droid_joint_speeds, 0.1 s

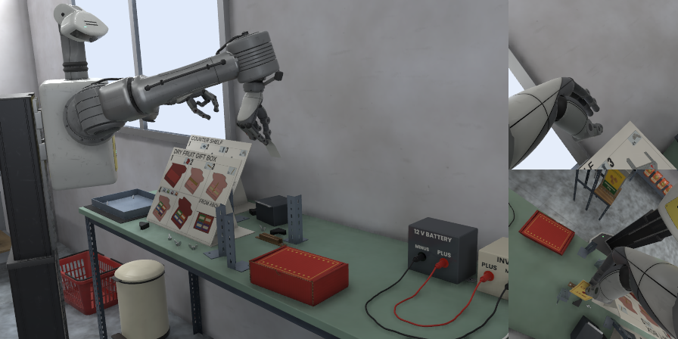R joints 98 50 -75 116 110 -88 -113, 569 -72 353, 51 18 -84, -80 -27 -54, 0, tips 18 44 134, 18 55 135, 7 49 68, -12 46 60. L joints -32 91 17 136 -1 -37 92, 538 430 393, 64 0 -77, -77 0 -64, 24, tips 15 -31 135, 25 -71 135, 7 -71 135, -11 -43 71. Torso joints 784. Base. Camera 19 -1554 613, 32 92 -22, 94 -33 -5

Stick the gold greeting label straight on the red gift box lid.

[-0.10, 0.66, -0.01, 0.48, 0.02, 0.07, -0.33, 1.00, 0.000, 0.000, 0.000, 0.000, 0.000, 0.000, 0.000, 0.000, 0.000, 0.000, 0.000, 0.000, -0.01, 0.00, 0.01, 0.00, 0.01, 0.00, -0.01, 0.77, 0.000, 0.000, 0.000, 0.000, 0.000, 0.000, 0.000, 0.000, 0.000, 0.000, 0.000, 0.000, -0.003, 0.000, 0.000, 0.00]
